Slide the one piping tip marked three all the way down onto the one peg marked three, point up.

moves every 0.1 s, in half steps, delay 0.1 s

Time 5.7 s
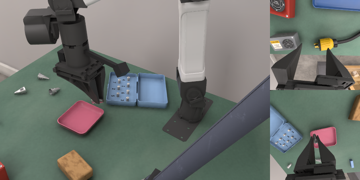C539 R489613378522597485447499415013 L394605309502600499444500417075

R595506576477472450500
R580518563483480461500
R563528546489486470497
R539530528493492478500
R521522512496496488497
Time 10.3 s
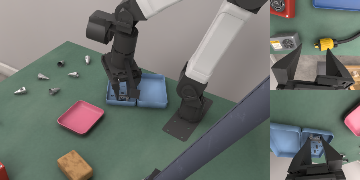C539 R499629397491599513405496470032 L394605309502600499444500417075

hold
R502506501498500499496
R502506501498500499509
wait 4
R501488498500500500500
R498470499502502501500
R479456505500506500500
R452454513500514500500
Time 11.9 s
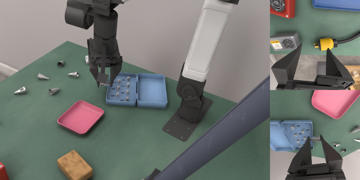C539 R482622402496599515400496499032 L394605309502600499444500417075

R460550516
R484538509498510499500
R491524506500504500500
R498514503
hold
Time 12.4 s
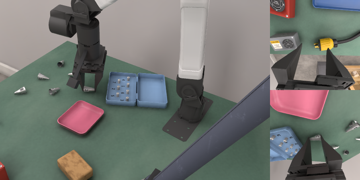C539 R475629404499599515401498512032 L394605309502600499444500417075

hold
R496506502502502501510
R496500502502502501509
hold
R498498503
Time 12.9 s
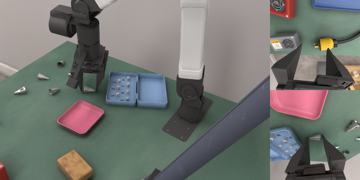C539 R475629404499599515401497513041 L394605309502600499444500417075

R499484502
R499472502502498501500
R496468502505486503500
R493472503509468504500
R496482499514446505500
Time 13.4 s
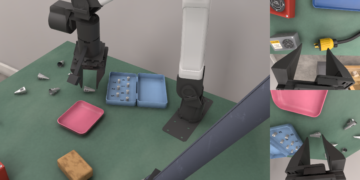C539 R474625404497599517400496505041 L394605309502600499444500417075

R500488497517428504497
R501488496519418508500
R503490495519414511497
R502490497518414513500
R503490500519412515500
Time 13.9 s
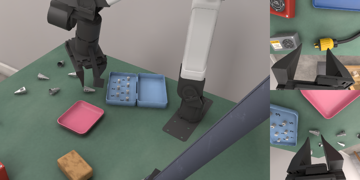C539 R475622403480595522414494449035 L394605309502600499444500417075

R502490501517412517500
R503490502515412518495
R503488500512414521500
R502488501510416521500
R500494503508428520500
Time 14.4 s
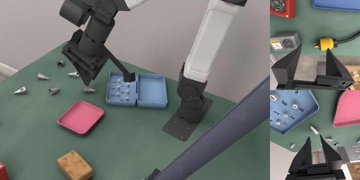C539 R475620403456589510463492407030 L394605309502600499444500417075

R498500503506442516500
R499508502503464510500
R502512501500482503497
hold
hold
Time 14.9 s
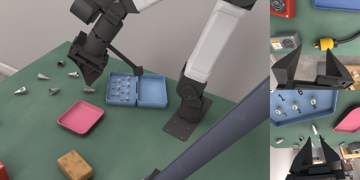C539 R475621404449586499490493401027 L394605309502600499444500417075

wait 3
R498518499498498499500
R494530498498494496500
R496540499
R497540500498496496497
R500536500500498497496
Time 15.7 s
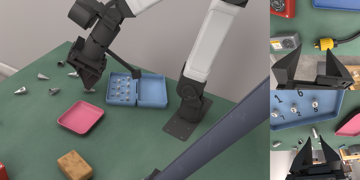C539 R474627403451587497492492401024 L394605309502600499444500417075

R498528499
R500518500
R500512500
R500512500498498499497
hold
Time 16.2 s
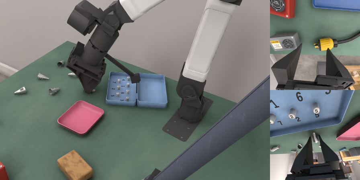C539 R474629403451587497492492401020 L394605309502600499444500417075

R501512498498498499497
hold
R501512498500498497497
hold
hold
